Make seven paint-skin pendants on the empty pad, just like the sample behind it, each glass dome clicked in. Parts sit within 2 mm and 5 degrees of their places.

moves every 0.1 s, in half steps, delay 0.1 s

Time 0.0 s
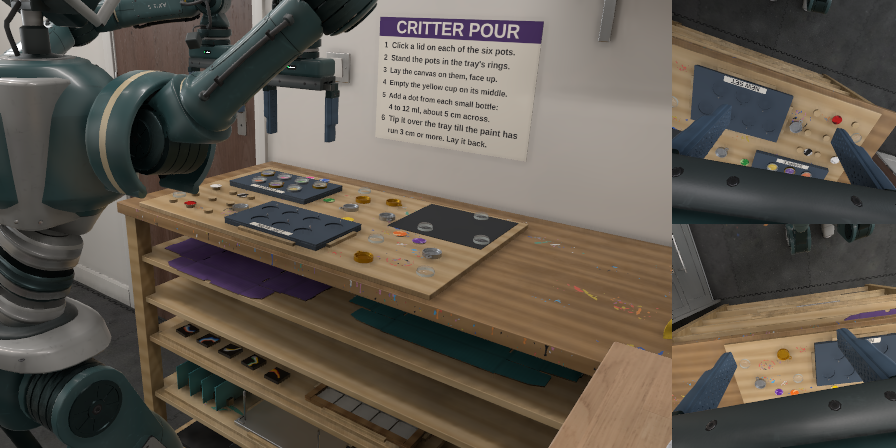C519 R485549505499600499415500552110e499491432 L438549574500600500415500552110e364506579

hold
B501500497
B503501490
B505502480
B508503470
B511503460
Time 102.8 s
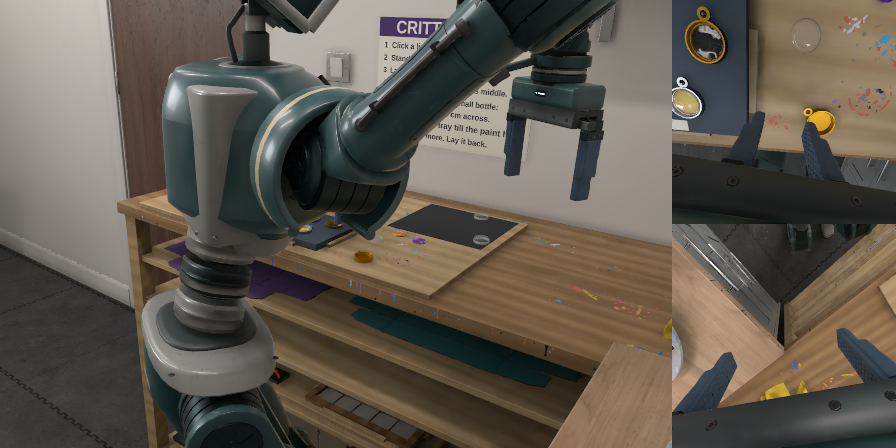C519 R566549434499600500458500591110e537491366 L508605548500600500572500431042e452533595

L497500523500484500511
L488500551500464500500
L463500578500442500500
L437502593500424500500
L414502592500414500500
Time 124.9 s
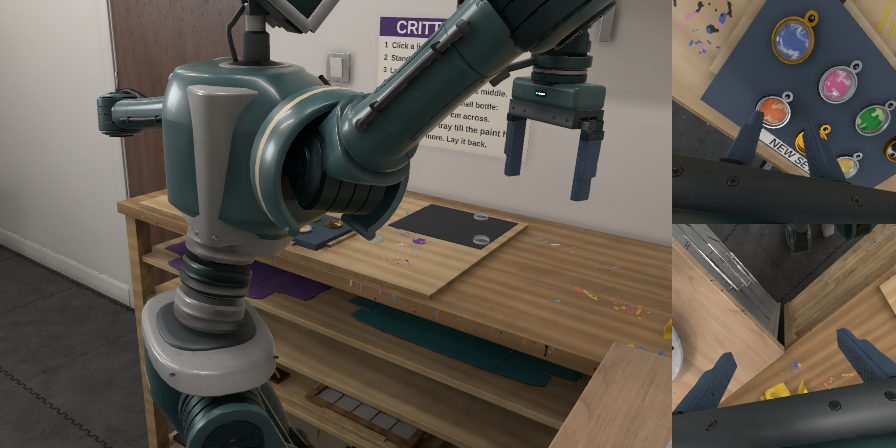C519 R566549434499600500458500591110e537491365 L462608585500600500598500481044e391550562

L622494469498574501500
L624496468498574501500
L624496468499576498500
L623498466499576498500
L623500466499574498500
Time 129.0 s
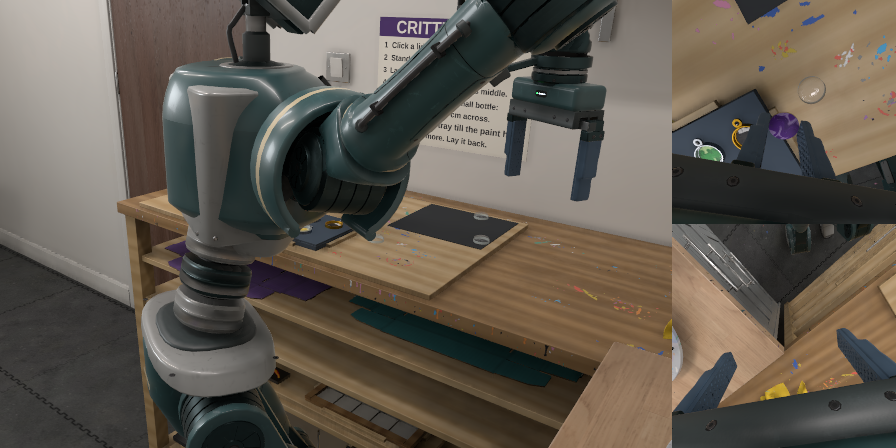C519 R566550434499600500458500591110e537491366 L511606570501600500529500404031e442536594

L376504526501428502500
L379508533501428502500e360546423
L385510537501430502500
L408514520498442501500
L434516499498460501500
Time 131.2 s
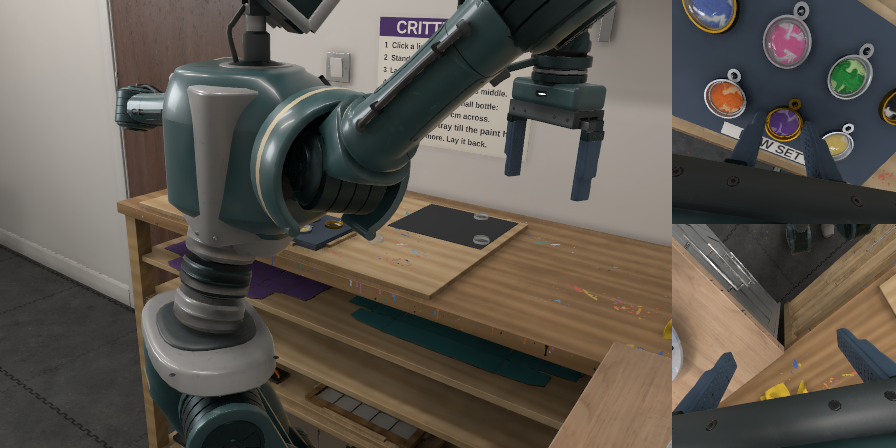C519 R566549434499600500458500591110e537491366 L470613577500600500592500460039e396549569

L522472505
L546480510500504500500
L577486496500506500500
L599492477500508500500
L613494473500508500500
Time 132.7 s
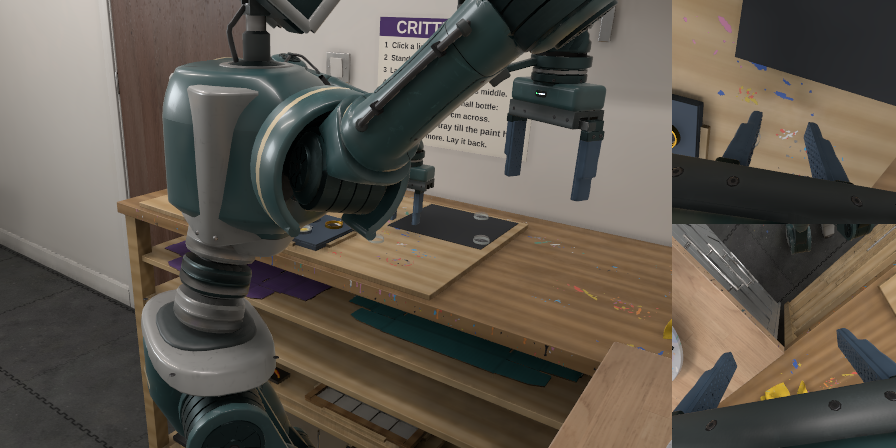C519 R566550434499600500458500591110e537491366 L543609569499600499583501444047e475532592

L621504487499508498500
L621506487500508500500
L615506487502508499500
L592508489501508497500
L562508496
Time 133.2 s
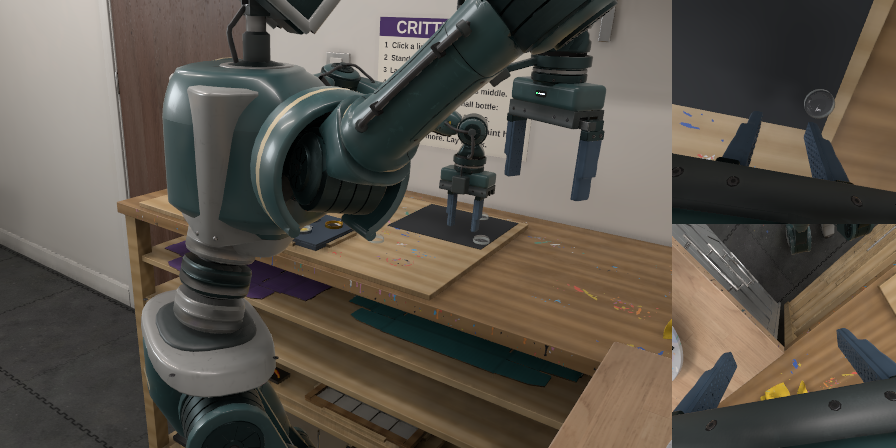C519 R566549434499600500458500591110e537491366 L575611565499600500579501439047e504537577

L531506501
L510504502500502500500
L501500502
hold
L499502503
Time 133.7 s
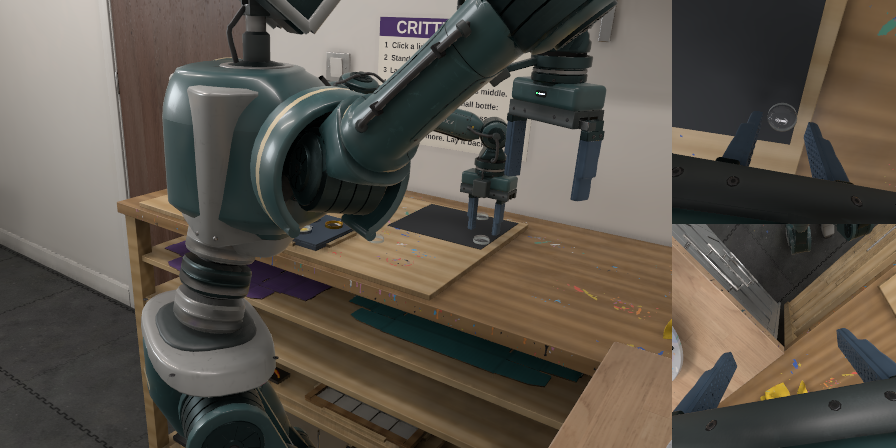C519 R566549434499600500458500591110e537491366 L584612564499600500577500436047e511540570

L498514501
L496526500
L495524498
L497516499
hold
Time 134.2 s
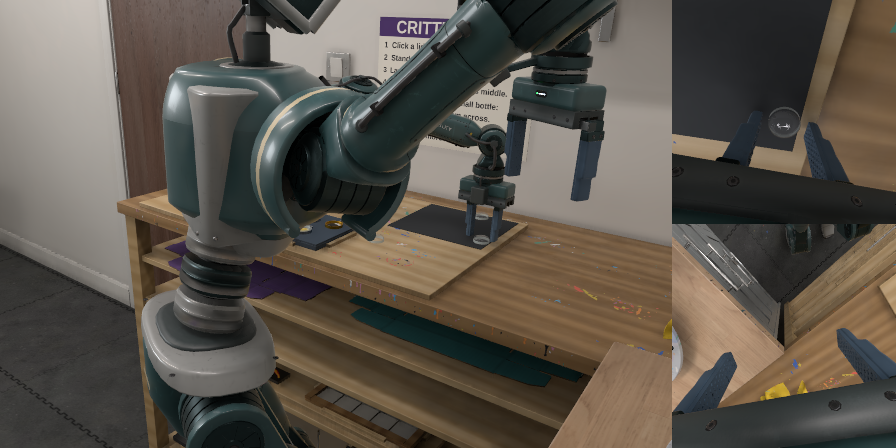C519 R566550434499600500458500591110e537491366 L583616564500600500577500437047e511542570

L500502500
L500500500500500500476
hold
hold
hold
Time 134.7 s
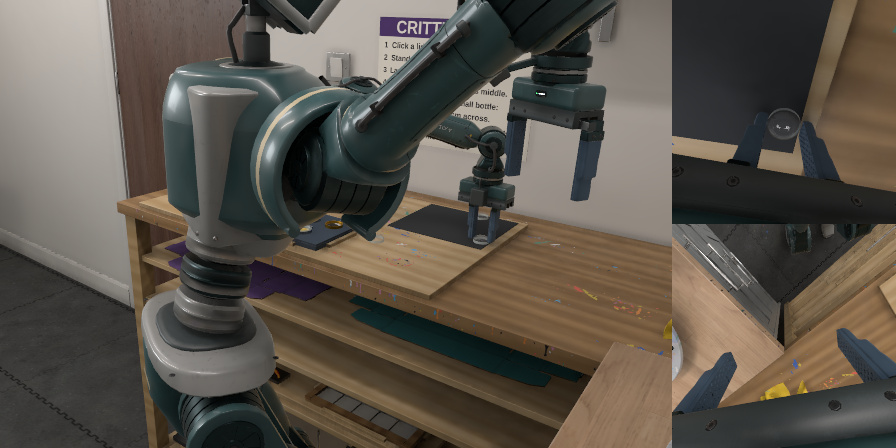C519 R566549434499600500458500591110e537491366 L583617564500600500577500437034e511542570

hold
hold
L500486500
L496472502
L476470506
L449478512
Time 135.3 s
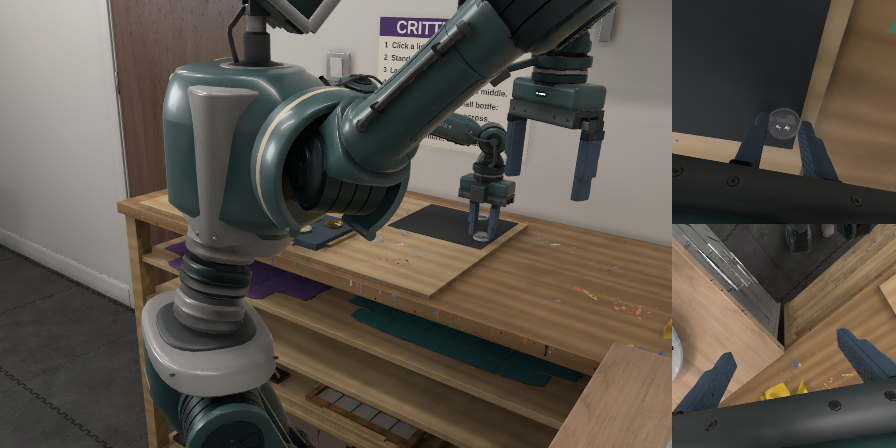C519 R566550434499600500458500591110e537491366 L583614564500600500577500437033e510540571

L412484524
L384490531500500500500e401470573
L371492530
L371492530
L372484532
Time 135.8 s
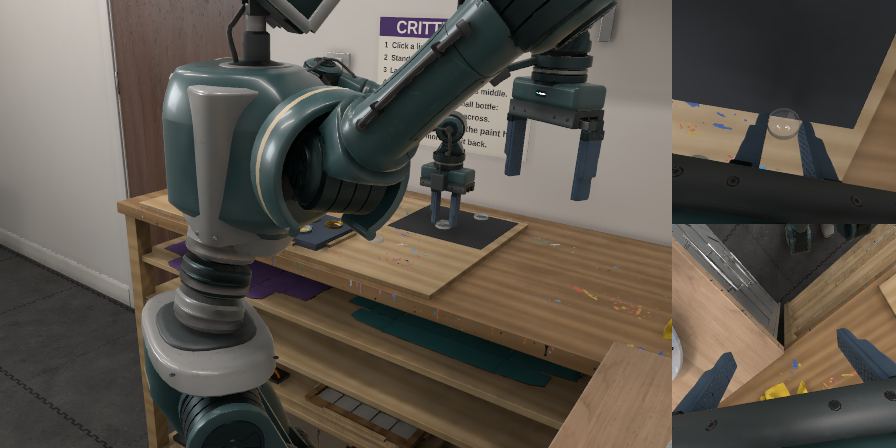C519 R566549434499600500458500591110e537491365 L559610570501600500577500437033e488533587

L370476533
L369482531
L369494531
L370502533
L371506535
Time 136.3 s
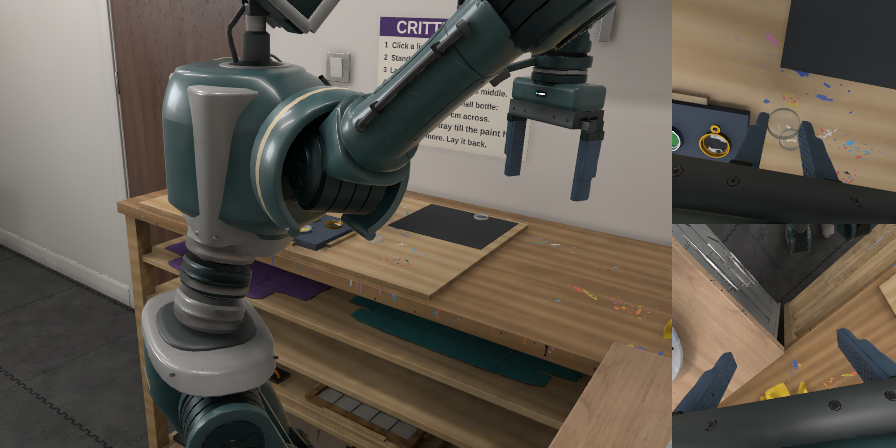C519 R566550434499600500458500591110e537491365 L524606578501600500577499437033e453534595

L371508535
L375508530
L401506523
L431506518e428526462
L466504511
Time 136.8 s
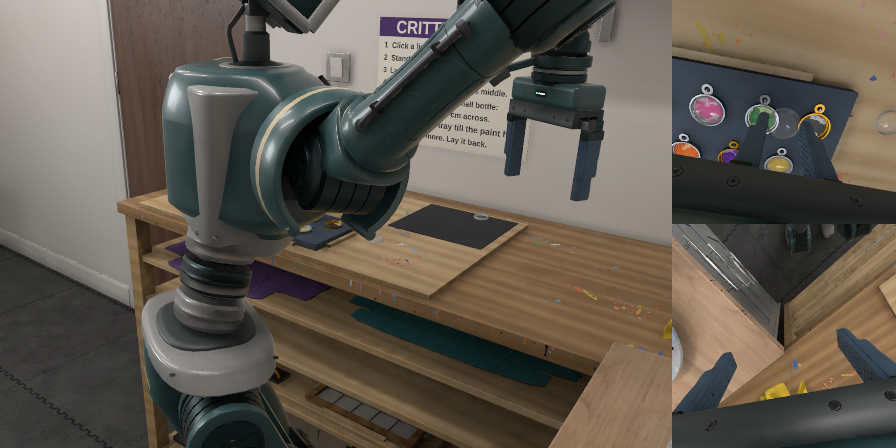C519 R566549434499600500458500591110e537491365 L492607585501600500577499437033e417543586

L488502503
L498500501
hold
hold
L500512500
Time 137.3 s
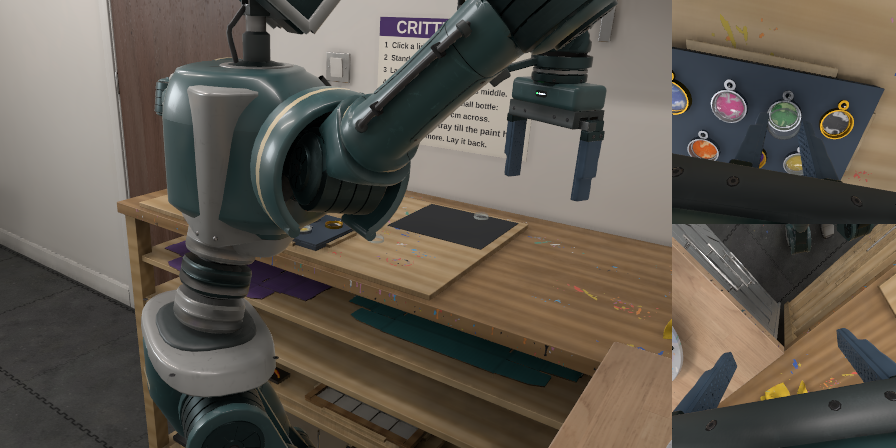C519 R566549434499600500458500591110e537491366 L487608586500600500577500437033e413545584

L500522500
L500522500
L500516500
L500514500
L500516500
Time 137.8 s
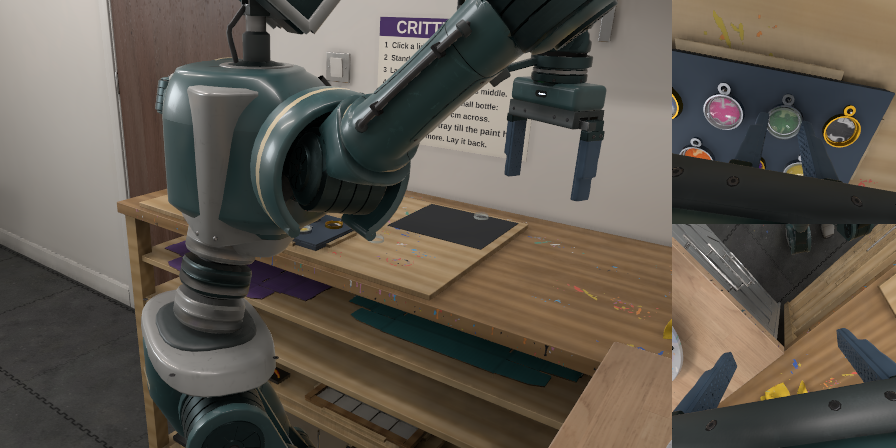C519 R566549434499600500458500591110e537491366 L487613586500600500577500437033e413544584

L500518500
L500524500
hold
hold
L499522498
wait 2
L499512498
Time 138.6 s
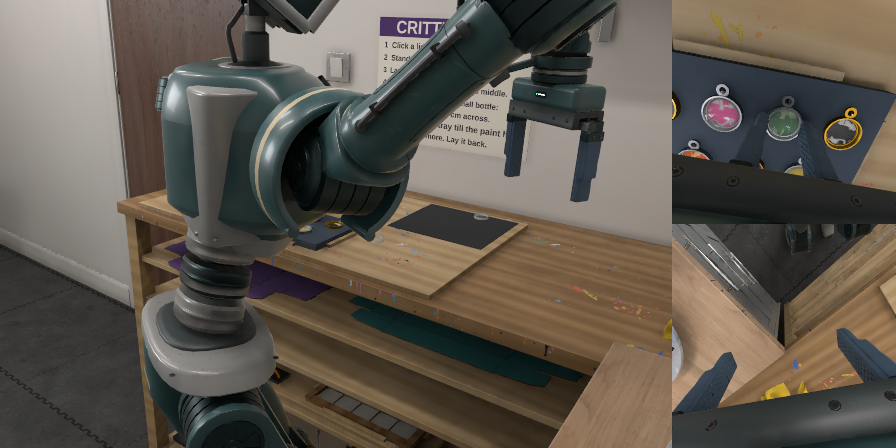C519 R566550434499600500458500591110e537491366 L487613586500600501577501437033e414544584

L499504498498500501507
L499500498
L499500498500500500510
L499500498500500500508
L500496500
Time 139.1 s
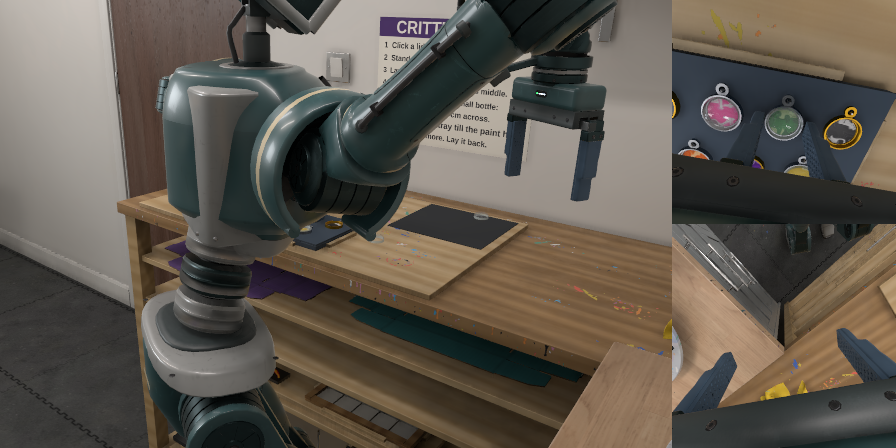C519 R566549434499600500458500591110e537491366 L487613586500600500577501437043e414544584

L500484500
L496472502500500500505
L479474512
L457480526e455518470
L428486546e436530450
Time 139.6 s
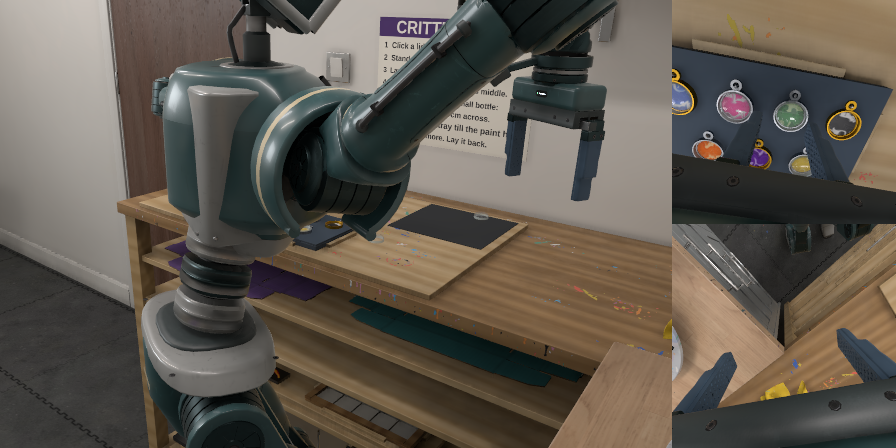C519 R566549434499600500458500591110e537491366 L484608588500600500577501437047e411545583

L406492560499502498500
L396496565
L394496566e447514441
L394496566e459512448
L392498567501502502500e467508456
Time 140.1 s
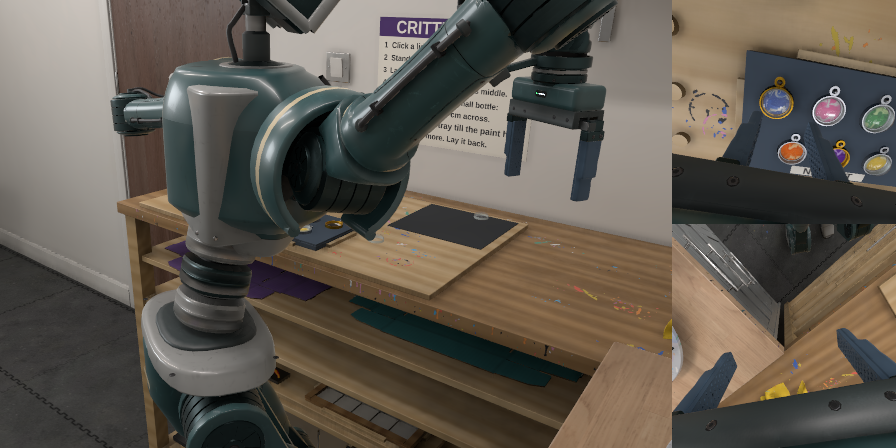C519 R566550434499600500458500591110e537491365 L458606604501600500577499436047e395551567

L392498567e475502465
L395502568e481500473
L395514568e492502486
L395526568e498504495
L395524568
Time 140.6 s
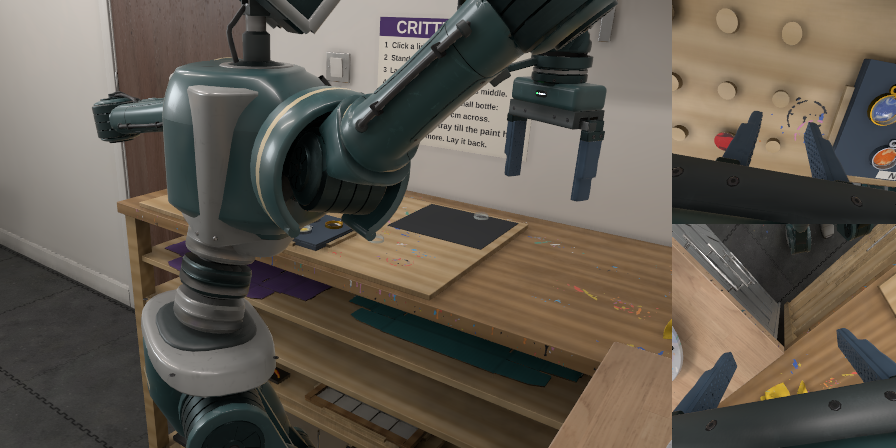C519 R566549434499600500458500591110e537491365 L429607621500600499576499435047e389552558

L395514568503502501500
L397506569e514496520
L400506565e522498534
L419510554500502500500e525496530
L445510538e522496529
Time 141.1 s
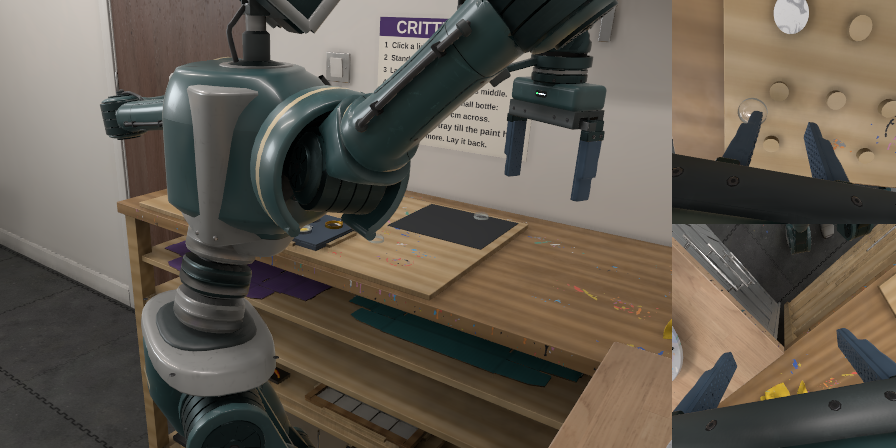C519 R566550434499600500458500591110e537491365 L401611638500600499576499435047e391551563

L472506521
hold
hold
hold
L501500502501500502500
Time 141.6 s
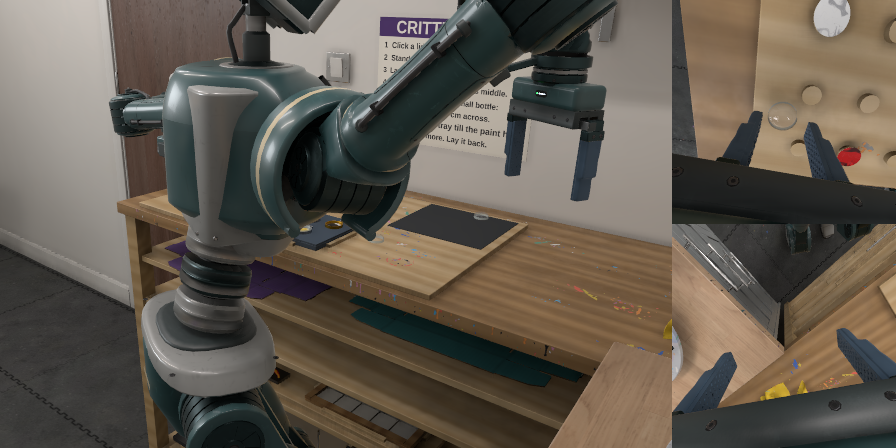C519 R566549434499600500458500591110e537491366 L396612641500600500575499434047e394551567

hold
L500508500
L497522499
L497528499
L498522501
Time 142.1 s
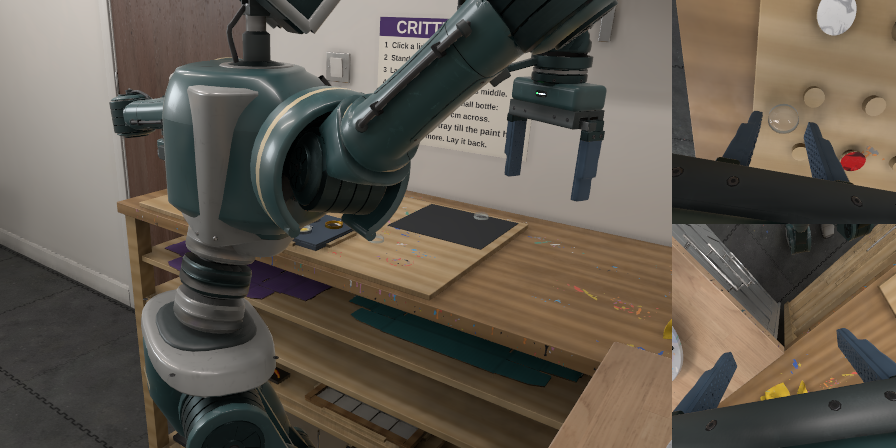C519 R566549434499600500458500591110e537491366 L395615641500600500575500434047e394551567

L501512502
hold
hold
L499500498500500500476
hold
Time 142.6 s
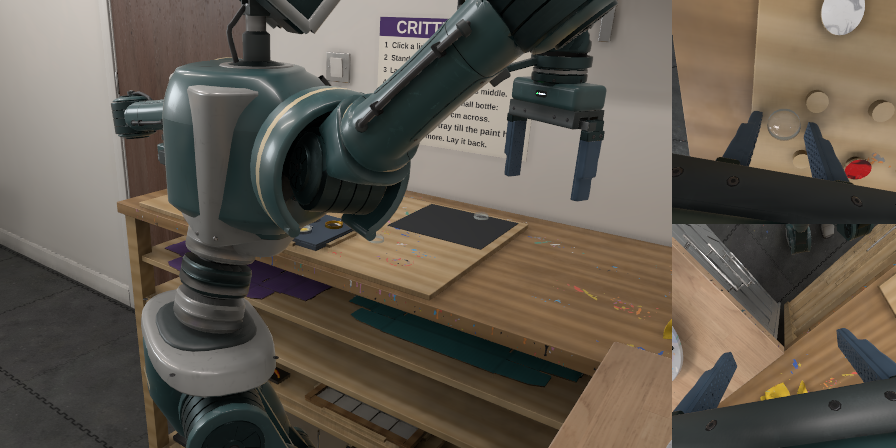C519 R566549434499600500458500591110e537491366 L395617641500600500575500434047e395552567

L500500500
hold
hold
hold
L500484500
L503470497
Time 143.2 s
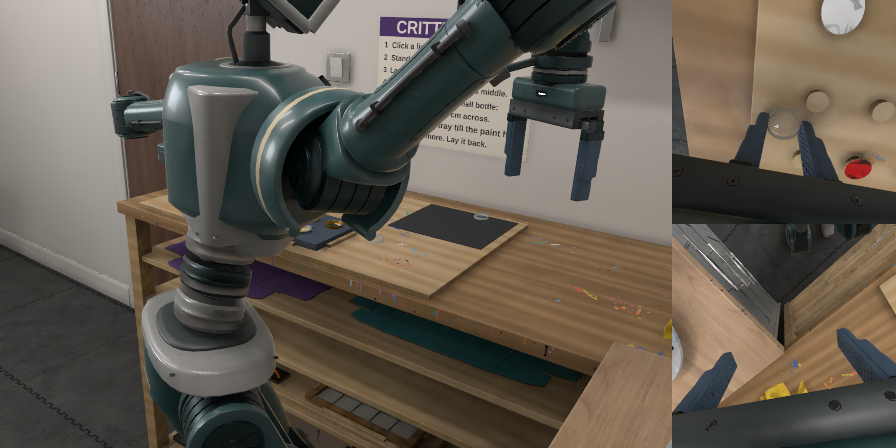C519 R566549434499600500458500591110e537491366 L395617641500600500575500434033e395552567

L519468483
L537474466e476502467
L563482441e469510455
L585490422e467510447
L595494413e472506453
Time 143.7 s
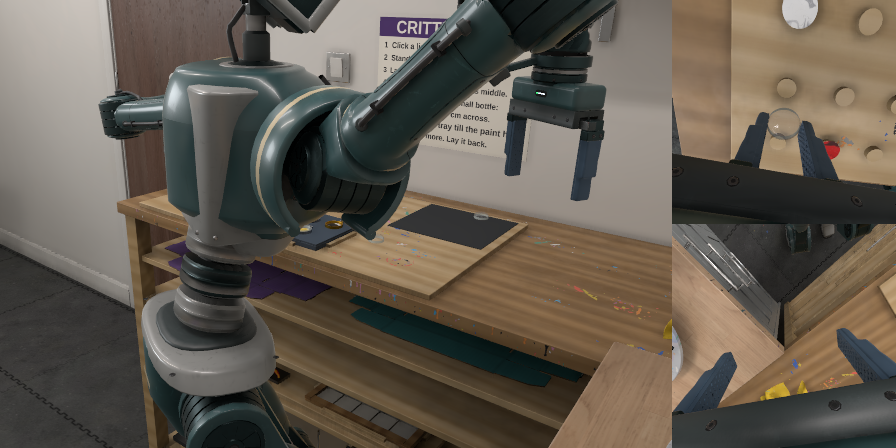C519 R566549434499600500458500591110e537490366 L403610634499600500575501434033e390552560

L596492412e478502462
L596484410e485502472
L598476411e493504484
L598484411e497502493
L596498412e501504502
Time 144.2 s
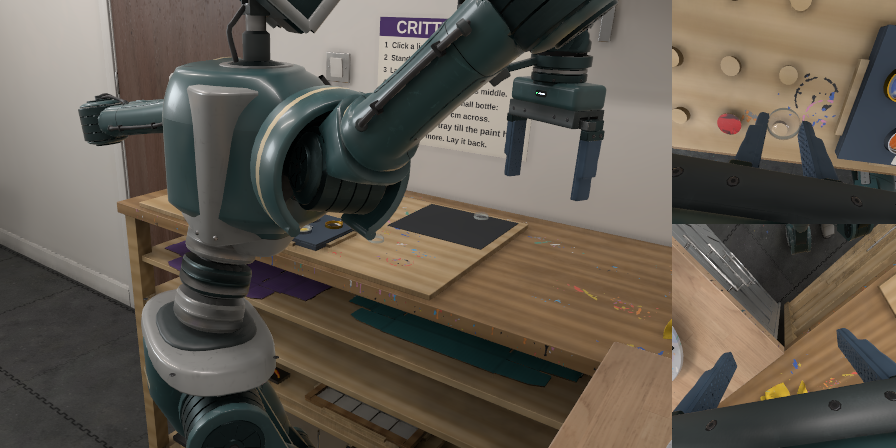C519 R566549434499600500458500591110e537490366 L429607611499600501575501434033e384552551

L596508412e509504516
L594510416e514504526
L576508430e515502528
L553508452e513500525
L529506476e509502516
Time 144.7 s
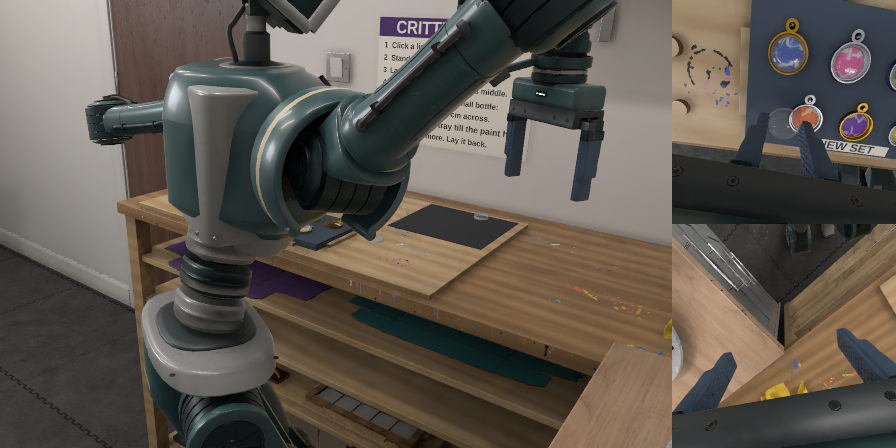C519 R566550434499600500458500591110e537491366 L453607590500600501575501434033e387553555

Le502500505
hold
hold
L500512500
L500522500
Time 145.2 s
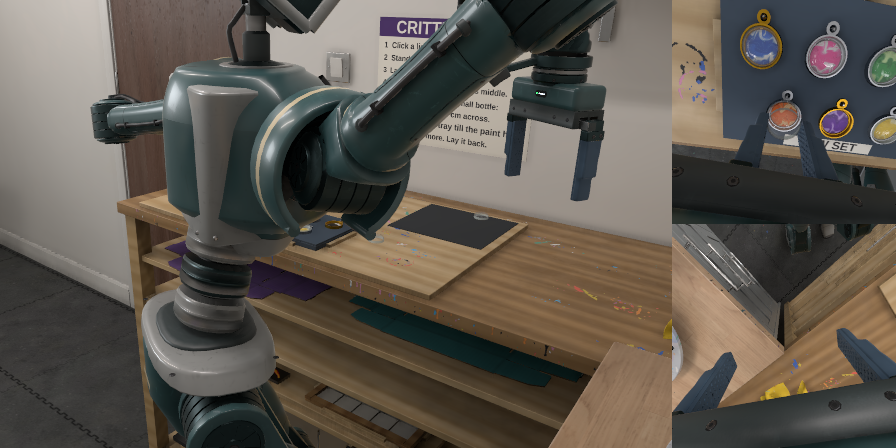C519 R566549434499600500458500591110e537491366 L457608587500600500575500434033e388553557

L500522500
L500516500
L499512498
L500512500
L500516500
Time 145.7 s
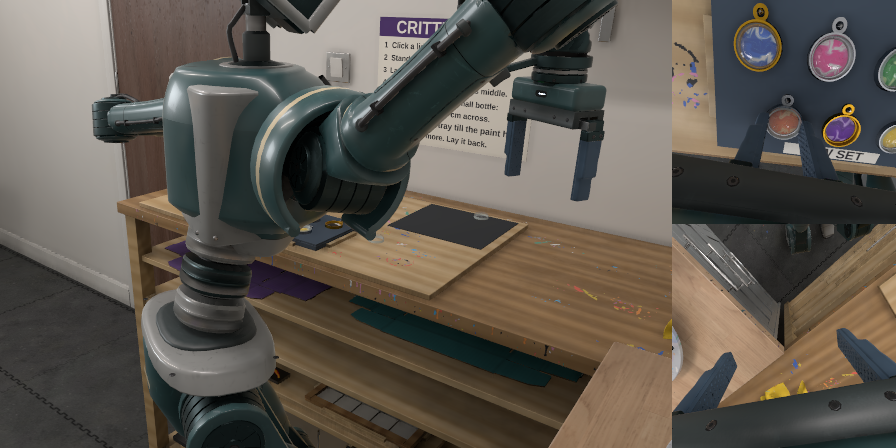C519 R566549434499600500458500591110e537491365 L457613586500600500575500434033e388553557

L500520500
L500524500e502510499
L500528500
hold
hold
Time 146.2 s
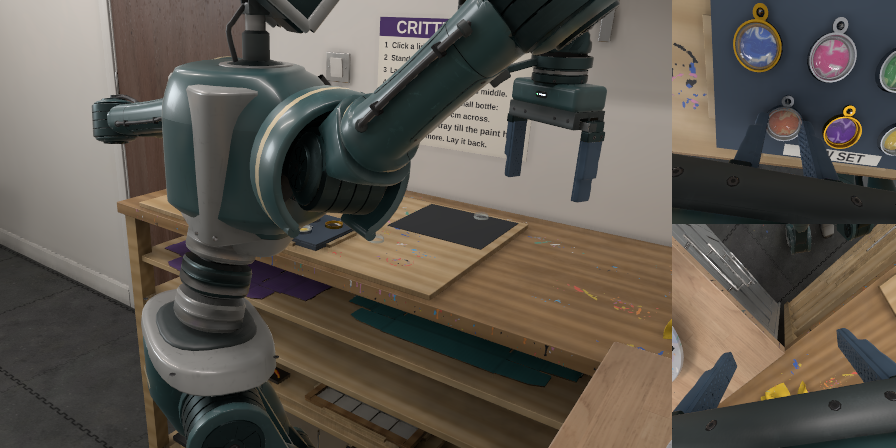C519 R566550434499600500458500591110e537490366 L457613586500600501575501434034e388553557

hold
L497514499
L497504499498500501507
L497500499498500501500
L497500499500500500510
L500500500500500500508
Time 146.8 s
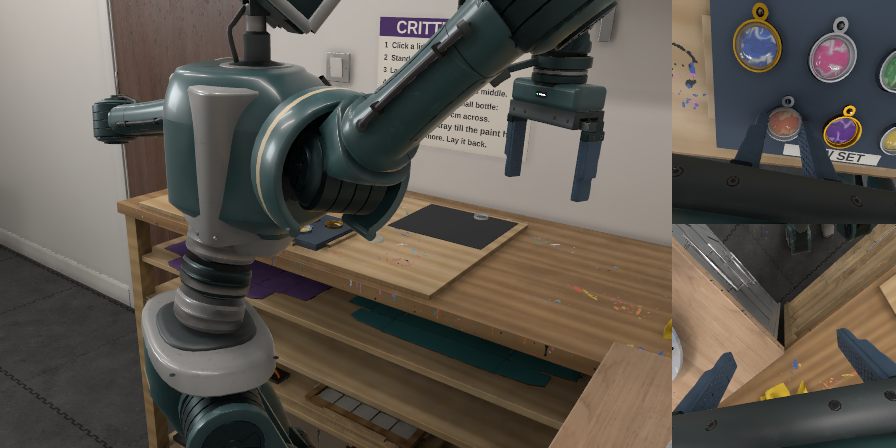C519 R566550434499600500458500591110e537491365 L457613586500600500575500434033e388553557

hold
hold
L500496500
L500484500
L502474499500500500506
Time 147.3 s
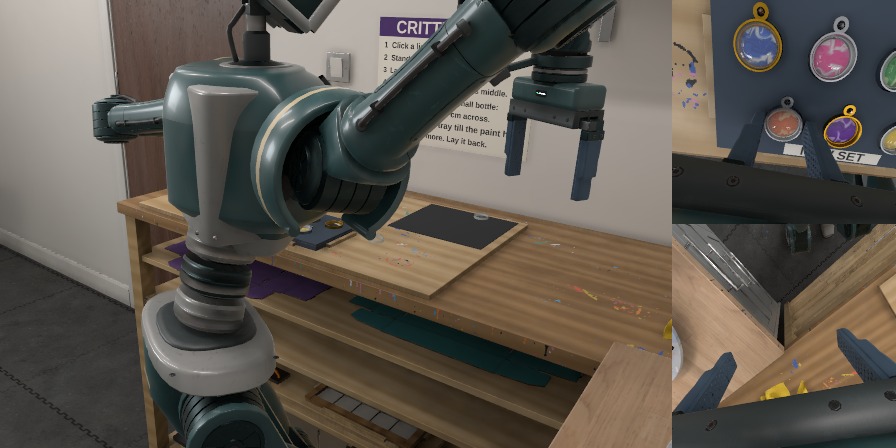C519 R566549434499600500458500591110e537490366 L457613586500600500575500434041e388553557

L518474492500504500500
L542478485500508500500e523498536
L573484476500514500500e547496564
L595490468500518500500e570484587
L605492465500520500500e587474595
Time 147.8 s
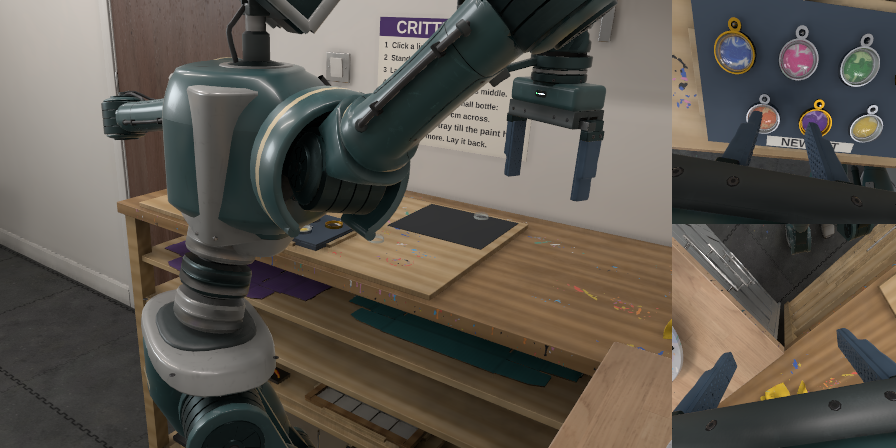C519 R566549434499600500458500591110e537491366 L465607583500600500571500430047e393552565

L606494463498520501500e603470592
L606498463500520500500
L607500465499520498500
L606502463499520498500
L606504463500520500500
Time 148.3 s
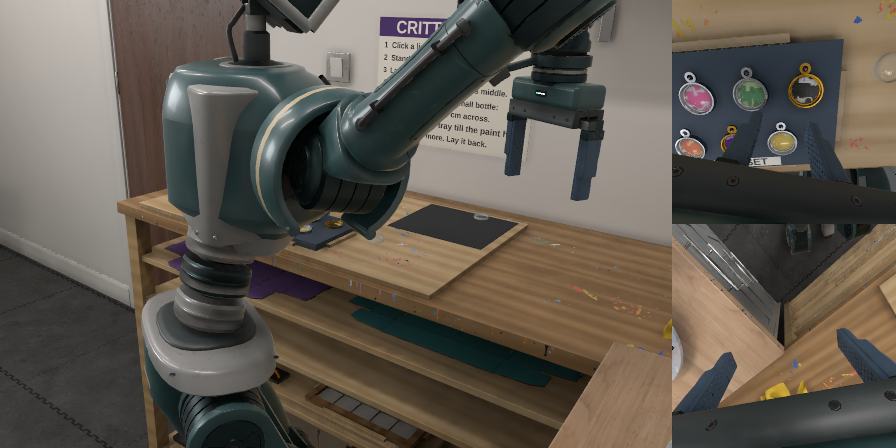C519 R566549434499600500458500591110e537490366 L494606574500600500557500418047e421542588

L606506463500520500500
L604510464499520498500
L583524471499516498500
L557536481499510498500
L529528491499506498500
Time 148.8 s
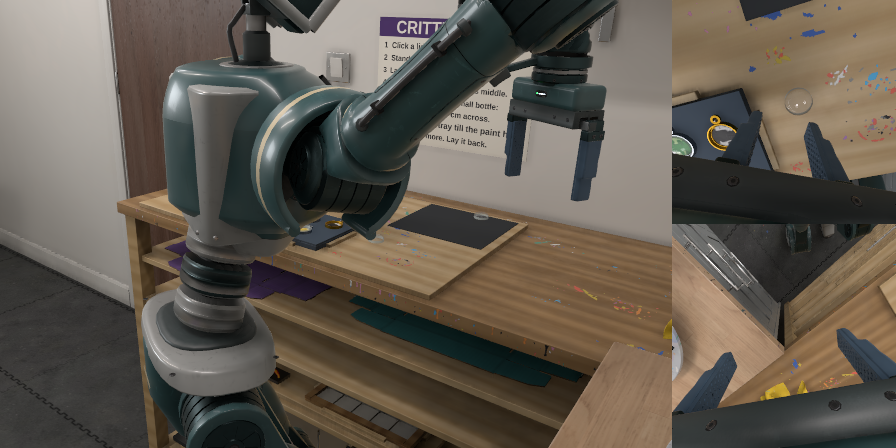C519 R566550434499600500458500591110e537490366 L521609565499600500542501409047e456533595

hold
hold
hold
L501514502
L498528501
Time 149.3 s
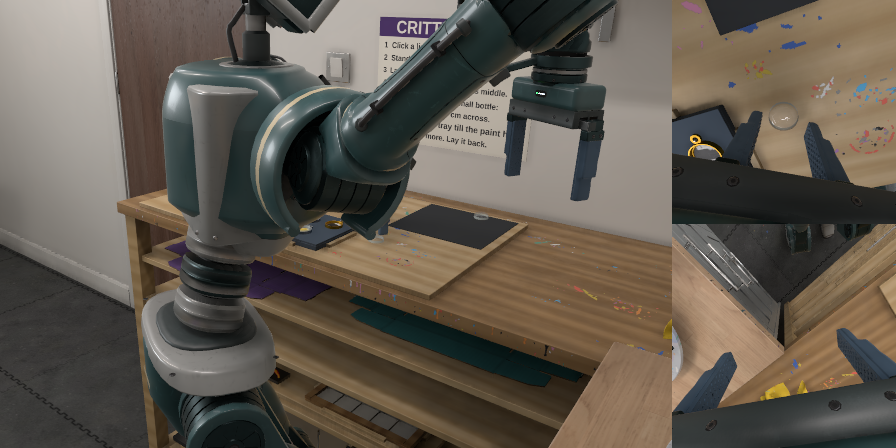C519 R566549434499600500458500591110e537490365 L524612564500600500540500408047e460534595

L498526501
L500514500
L500508500
hold
L498500501
